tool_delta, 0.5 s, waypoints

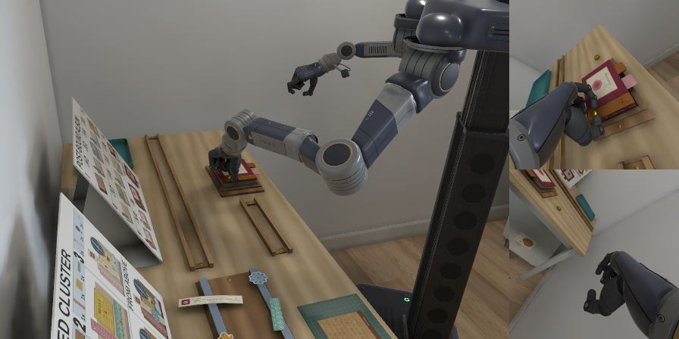R 184 497 1656, -28 93 24, -93 -20 -32, 20, tips 16 23 106, 17 72 107, 6 44 74, -10 40 66, -21 39 59. L -48 606 1158, 0 100 0, 41 0 -91, 6, tips 20 -31 108, 25 -58 107, 6 -45 69, -10 -41 62, -21 -41 56. Base. Camera 639, 2 44 90, 100 -4 0

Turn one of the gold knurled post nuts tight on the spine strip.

R500501501500500500499t500500500i500500500m500500500r500500500l500499500 L496498501500500500505t494502499i502492501m500500499r500500501l500500500 B500500500
